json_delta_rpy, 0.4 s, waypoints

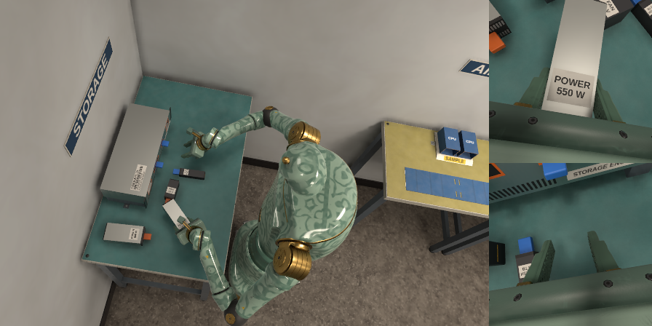R 531 -266 68, 62 1 -79, 2 -100 1, 48. L 464 86 82, 47 -45 -76, -69 -72 0, 54. Base. Camera 331 559 1654, -4 -46 -89, -98 -15 13

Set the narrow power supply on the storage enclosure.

{"right": {"position": {"x": -0.3, "y": -0.3, "z": 0.0}, "rotation": {"roll": 0.1, "pitch": 0.0, "yaw": 0.0}}, "left": {"position": {"x": 30.0, "y": -83.0, "z": 16.8}, "rotation": {"roll": -0.8, "pitch": -0.7, "yaw": 25.5}, "grip": 0.40}}
